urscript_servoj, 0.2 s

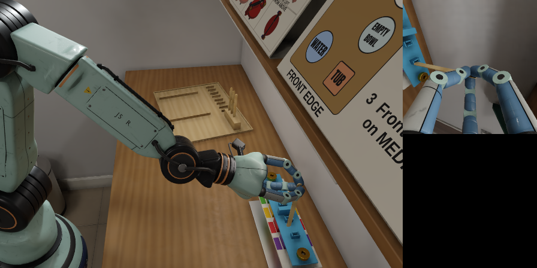R joints 15 0 124 -28 -25 54, 567 -103 274, 93 -6 -36, 28 -52 81, 0, tips 0 -6 146, 6 4 146, -9 6 147. Torso joints 227. Base. Camera 320 -516 756, 10 78 -62, 99 -12 0
servoj([0.2576, 0.0033, 2.1557, -0.4822, -0.4360, 0.9381])
rq_move(255)
set_thumb([0.000, -0.006, 0.146])
set_index([0.006, 0.004, 0.146])
set_middle([-0.009, 0.006, 0.147])
set_torso([0.227])
set_base([0.000, 0.000, 0.0000])

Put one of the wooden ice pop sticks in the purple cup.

servoj([0.2713, 0.0593, 2.1089, -0.4881, -0.4500, 0.9388])
set_thumb([0.000, 0.003, 0.142])
set_index([-0.004, -0.002, 0.140])
set_middle([0.002, -0.002, 0.140])
